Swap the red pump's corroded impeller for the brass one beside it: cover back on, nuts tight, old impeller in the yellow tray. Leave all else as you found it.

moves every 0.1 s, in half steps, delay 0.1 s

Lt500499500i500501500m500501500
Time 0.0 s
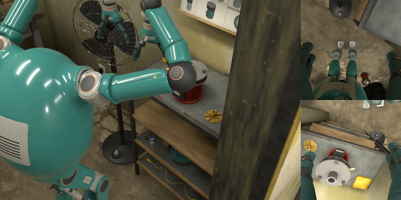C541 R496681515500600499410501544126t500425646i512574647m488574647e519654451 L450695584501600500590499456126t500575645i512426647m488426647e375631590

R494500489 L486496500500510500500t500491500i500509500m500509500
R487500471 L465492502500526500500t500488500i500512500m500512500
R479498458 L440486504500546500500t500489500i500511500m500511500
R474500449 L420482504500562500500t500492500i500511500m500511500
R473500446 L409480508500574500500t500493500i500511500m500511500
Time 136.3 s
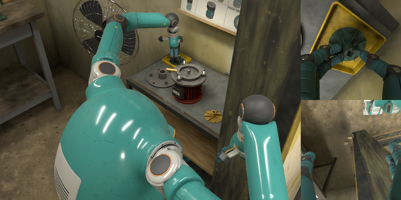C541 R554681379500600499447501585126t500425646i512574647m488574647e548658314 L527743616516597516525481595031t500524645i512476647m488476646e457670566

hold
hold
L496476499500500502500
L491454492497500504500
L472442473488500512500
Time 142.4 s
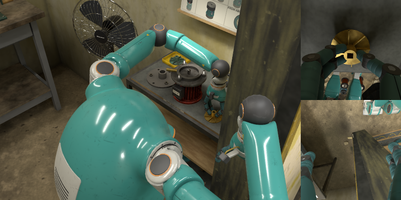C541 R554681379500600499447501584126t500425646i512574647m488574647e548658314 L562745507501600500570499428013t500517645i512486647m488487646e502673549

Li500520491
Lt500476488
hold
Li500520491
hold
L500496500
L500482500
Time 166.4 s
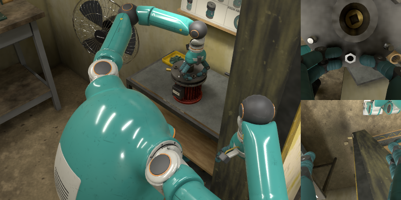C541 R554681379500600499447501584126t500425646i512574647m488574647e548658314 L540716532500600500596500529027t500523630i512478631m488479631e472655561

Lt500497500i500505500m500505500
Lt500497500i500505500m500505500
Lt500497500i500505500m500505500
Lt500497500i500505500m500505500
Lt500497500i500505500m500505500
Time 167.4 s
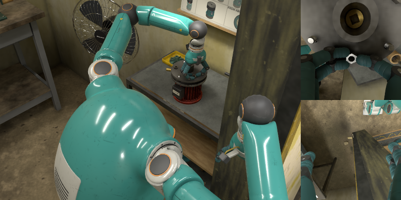C541 R553681379500600499447501584126t500425646i512574647m488574647e548658314 L540716532500600500596500529010t500518629i512490631m488492631e472655561

Lt500495499i500504499m500500499
Lm500501499
Lt500496499m500503499
hold
hold
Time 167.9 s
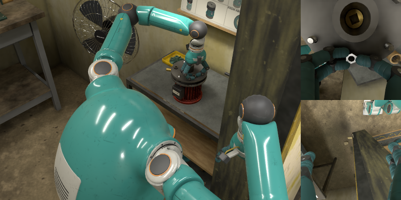C541 R554681379500600499447501585126t500425646i512574647m488574647e548658314 L540716532500600500596500529009t500516629i512489631m488492630e472655561

L500496500
L500488500
L500482500
L500480500
L500472500
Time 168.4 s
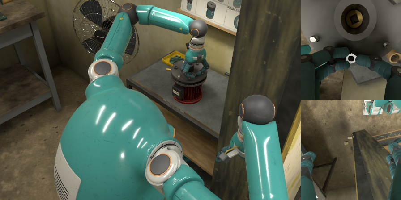C541 R554681379500600499447501584126t500425646i512574647m488574647e548658314 L540713532500600500596500529008t500516629i512489631m488492631e472654560

L496464501500502500500
L479470504500516500500
L458480507500528500500
L446490509498536500500i500504497
L444498508498538502500
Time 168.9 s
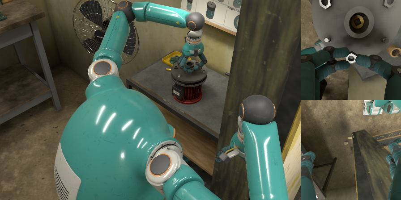C541 R554681379500600499447501584126t500425646i512574647m488574647e548658314 L534706533501600500599499515008t500516629i512489631m488492631e464652562

L450502507500534502500
L458500507500528500500
L475500504500518500500
hold
L502500500500500502500
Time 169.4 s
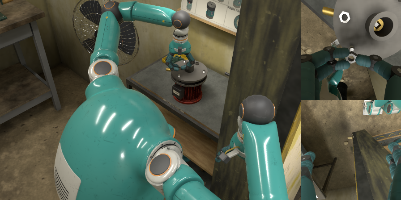C541 R553681379500600499447501585126t500425646i512574647m488574647e548658314 L523706534500600500600500490008t500516629i512490631m488492631e455653563

L502500500
L500502500
L502518498
L505532497
L502532498
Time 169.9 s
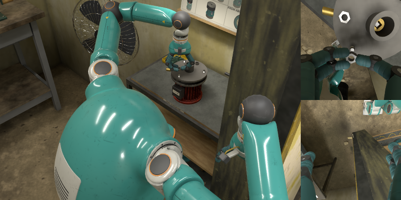C541 R553681379500600499447501585126t500425646i512574647m488574647e548658314 L524709534500600500600500490008t500516629i512490631m488492631e456654563

L502524498
L500518500
L500516500
L500510500
hold
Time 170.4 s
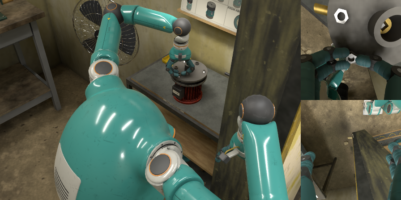C541 R553681379500600499447501584126t500425646i512574647m488574647e548658314 L524715534499600500600501491008t500516630i512489630m488492631e456656563

hold
L502502498500538500500e500498502
L502502498498578500500
L500502500498592500500
L500502500498594500500
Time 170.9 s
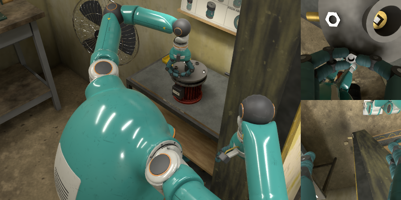C541 R553681379500600499447501584126t500425646i512574647m488574647e548658314 L524715534499600500590500456009t500516630i512489630m488492631e456656564

L502502498500594500500e502502502
L502502498498596500500
L500500498498594500500
L500500498498588500500t500498498i500503499m500501499
L500502498500556500500t500499500i500501500m500501500
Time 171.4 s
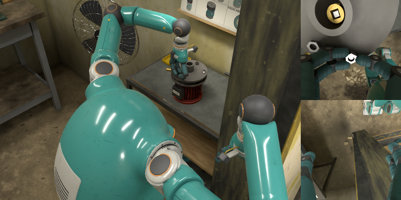C541 R554681379500600499447501585126t500425646i512574647m488574647e548658314 L524715534500600500525500403009t500516630i512489630m488492631e456658564

Lt500501500i500499500m500499500
L500500498498504500500t500502500i500498500m500498500
Lt500504500i500497500m500496500
L502502500500500500500t500505500i500496500m500495500
Lt500506500i500491500m500487500
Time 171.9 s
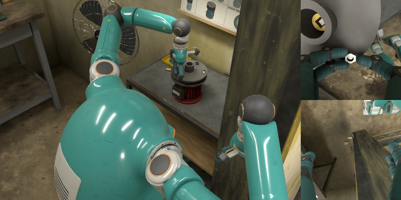C541 R554681379500600499447501585126t500425646i512574647m488574647e548658314 L524715534500600500508500400014t500519630i512486630m488489631e456658564

L500500500t500503500m500487500
Li500495500m500491500
Lm500498500
Lm500501500
Lm500502500
hold
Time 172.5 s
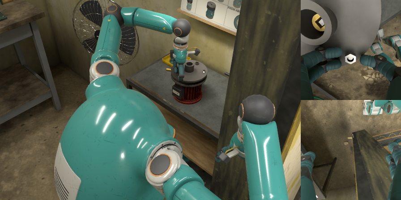C541 R554681379500600499447501584126t500425646i512574647m488574647e548658314 L524715534500600500508500400028t500523630i512478631m488478631e456658564

hold
L500478500
L500458502500494500500e499478496
L501456508500462500500
L498468514500428500500
L497484518502410500500
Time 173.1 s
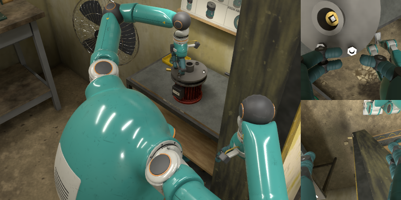C541 R554681379500600499447501584126t500425646i512574647m488574647e548658314 L524706535500600500535500406027t500523630i512478631m488478631e455655563

L499492520502404500500
L499498520502400500500e490490496
L497498520500400500500
L497498520500400500500
L497498520502400500500
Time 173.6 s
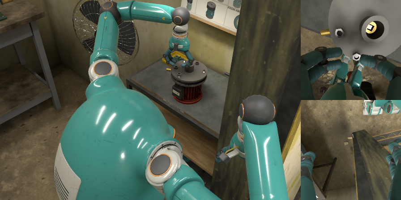C541 R554681379500600499447501585126t500425646i512574647m488574647e548658314 L523705541500600499596500472027t500523630i512478631m488478631e452653563

L499500520502400500500
L499498520502400500500
L497498520502400500500e490490496
L497498520502400500500
L499498518500402500500
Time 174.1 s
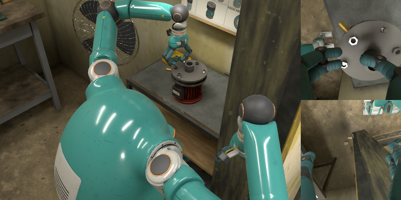C541 R554681379500600499447501584126t500425646i512574647m488574647e548659314 L522705546500600500579500562027t500523630i512478631m488478631e450652562

L499498518500404500500
L497500516502420500500
L498500512502440500500
L499500506500468500500
L500500502500490500500
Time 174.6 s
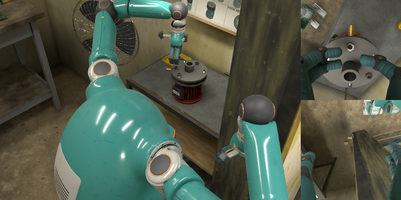C541 R554681379500600499447501584126t500425646i512574647m488574647e548658314 L522705550500600500526500597027t500523630i512478631m488478631e449652562

hold
hold
L500516498
L500534498
L498538500
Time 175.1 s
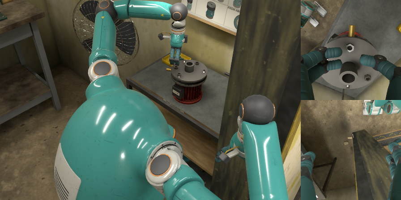C541 R554681379500600499447501584126t500425646i512574647m488574647e548658314 L522708550500600500526500597027t500523630i512478631m488478631e449653563

L498530500
L498524500e498500500
L500520500
L500516500
L500516500
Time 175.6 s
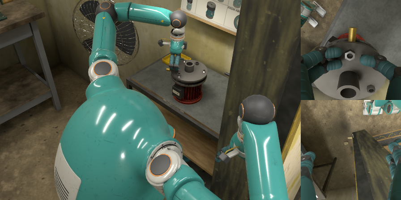C541 R554681379500600499447501585126t500425646i512574647m488574647e548658314 L522715550500600500526500597027t500523630i512478631m488478631e449654563

L500510500
hold
Lt500496500i500504500m500504500
L500502500t500495500i500505500m500505500
Li500505500m500505500
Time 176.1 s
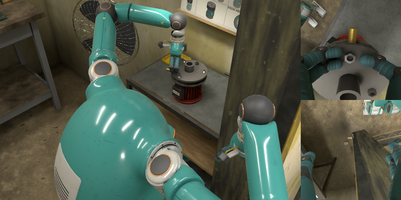C541 R554681379500600499447501584126t500425646i512574647m488574647e548658314 L522716550500600500526500597022t500520630i512481631m488481630e449654563

Lt500497500i500505500m500505500
Lt500498500i500505500m500505500
Lt500497500i500505500m500505500
Lt500497500i500505500m500505500
Lt500496500i500505500m500505500
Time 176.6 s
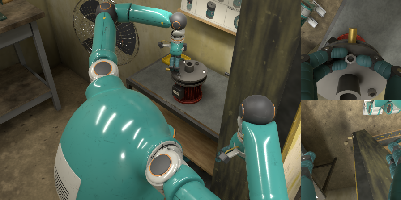C541 R554681379500600499447501585126t500425646i512574647m488574647e548658314 L522716550500600500526500597011t500516629i512488631m488488630e449654563

Lt500501500i500501500m500499500
Lt500499499i500501499m500501499
Lt500498498
Lt500496499i500502499m500503499
hold
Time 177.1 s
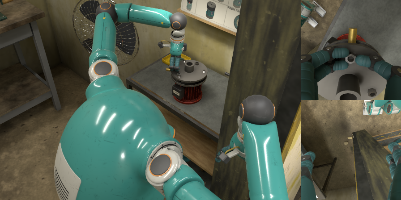C541 R554681379500600499447501585126t500425646i512574647m488574647e548659314 L522716550500600500526500597009t500515629i512489630m488489630e449654563

Lt500497499i500503499
hold
L500500500
L500494500
L500486500
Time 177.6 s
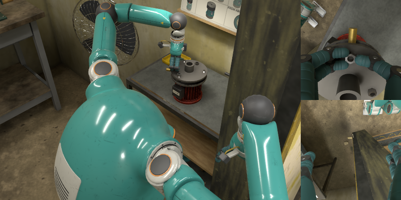C541 R554681379500600499447501584126t500425646i512574647m488574647e548659314 L522716550500600500526500597009t500515629i512489631m488489630e449654563

L500482500
L500482500
L502476500
L504468503500502500500
L514470515500512500500
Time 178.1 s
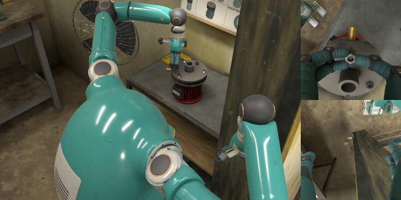C541 R554681379500600499447501584126t500425646i512574647m488574647e548659314 L522709550500600500526500597009t500515629i512489631m488489630e449653563

L523478528500524500500
L532490538500534500500
L533498542500536500500
L532500538500534500500
L525500529500526500500
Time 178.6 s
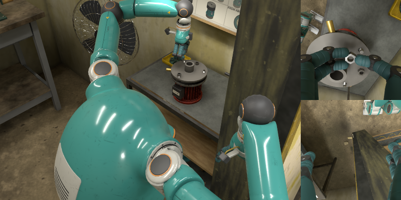C541 R554681379500600499447501584126t500425646i512574647m488574647e548659314 L530706559500600500552500585009t500515629i512489631m488489630e456654563

L513500517500516500500
hold
L500500500
hold
L502504500
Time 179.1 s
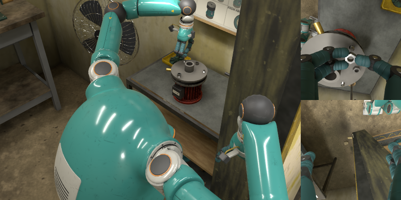C541 R554681379500600499447501584126t500425646i512574647m488574647e548658314 L532706562500600500558500581009t500515629i512489631m488489630e458654563

L504518503
L504532503e500504500
L502532500
L502524500500500498500
L500518500
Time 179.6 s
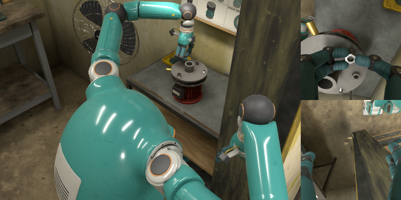C541 R554681379500600499447501585126t500425646i512574647m488574647e548659314 L532713562500600500558500581009t500515629i512489631m488489630e458655563

L500516500
L500510500
hold
hold
L500500498500538500500
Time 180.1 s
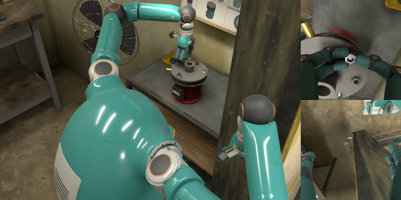C541 R554681379500600499447501584126t500425646i512574647m488574647e548659314 L532715562501600500558500581008t500515629i512489630m488490630e458656564

L502500498500578500500
L502500498500592500500
L502500498500592500500
L502500498500592500500e502500500
L500502498500594500500
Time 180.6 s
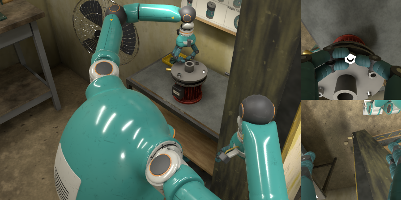C541 R553681379500600499447501584126t500425646i512574647m488574647e548659314 L532715562500600500599500515008t500515629i512489630m488490630e458657564

L500500498500594500500
L500500498498586500500t500499500
L502500498498554500500i500501500m500501500
L502500498500518500500t500501500i500499500m500499500
Lt500502500i500498500m500498500
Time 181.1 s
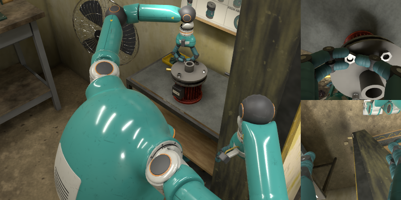C541 R553681379500600499447501584126t500425646i512574647m488574647e548658314 L532715562500600500590500457009t500515629i512488631m488489631e458658564

Lt500504500i500497500m500496500
L500502500t500505500i500496500m500496500
Lt500506500i500490500m500490500
Li500490499m500489499
Li500494500m500494500
